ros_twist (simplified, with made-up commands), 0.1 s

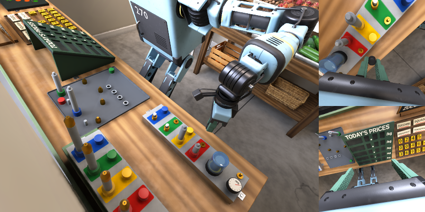R 438 -193 374, 0 0 -100, 0 -100 0, 110. L 314 572 97, 0 0 -100, -87 -50 0, 21. Base. Camera 739 676 575, -53 -43 -73, -72 68 12

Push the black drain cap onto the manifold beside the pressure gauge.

right_twist: {linear: {x: 0.000, y: 0.000, z: 0.000}, angular: {x: 0.00, y: 0.00, z: 0.00}}
right_gripper: {position: 0.110}
left_twist: {linear: {x: 0.039, y: 0.229, z: -0.005}, angular: {x: -0.03, y: 0.01, z: 0.53}}
left_gripper: {position: 0.012}
cmd_vel: {linear: {x: 0.000, y: 0.000}, angular: {z: 0.00}}
